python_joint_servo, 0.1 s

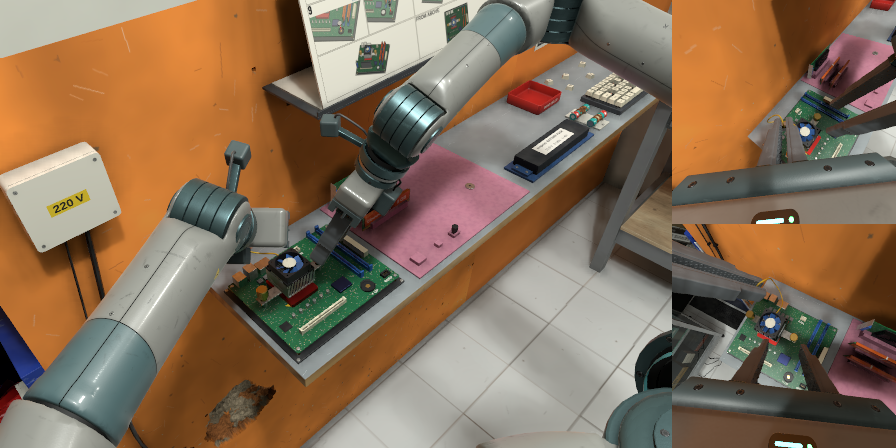R joints 101 12 -101 110 -107 70 84, 581 92 956, 36 22 -91, 35 -93 -9, 56. L joints 83 57 -81 119 -106 53 20, 645 179 987, 48 -49 -72, -71 -70 0, 8. Torso joints 665. Base. Camera 121 486 1533, 56 -50 -66, -68 -73 -2
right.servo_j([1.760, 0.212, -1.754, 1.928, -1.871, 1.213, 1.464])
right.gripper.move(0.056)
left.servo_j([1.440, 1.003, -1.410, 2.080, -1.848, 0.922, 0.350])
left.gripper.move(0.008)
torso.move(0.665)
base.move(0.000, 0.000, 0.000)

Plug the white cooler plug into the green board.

right.servo_j([1.732, 0.373, -1.777, 2.048, -1.958, 1.079, 1.281])
left.servo_j([1.450, 0.881, -1.426, 2.129, -2.107, 1.062, 0.761])
left.gripper.move(0.000)
